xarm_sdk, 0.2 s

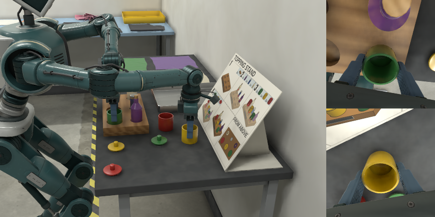R 588 -330 843, 1 1 -100, -21 -98 -2, 57. L 328 -201 865, 0 1 -100, -12 -99 -1, 57. Base. Camera 304 -1444 1448, 15 90 -41, 99 -16 1
right.set_servo_cartesian([587.8, -330.1, 842.9, -179.1, -0.3, -12.2])
right.set_gripper_position(438)
left.set_servo_cartesian([327.7, -201.3, 865.3, -179.3, -0.1, -6.7])
left.set_gripper_position(440)
base.move(0.0, 0.0, 0.0)

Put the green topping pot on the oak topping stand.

right.set_servo_cartesian([587.6, -330.2, 843.0, -179.1, -0.3, -12.2])
right.set_gripper_position(361)
left.set_servo_cartesian([327.7, -201.2, 860.4, -179.4, -0.1, -6.7])
left.set_gripper_position(364)
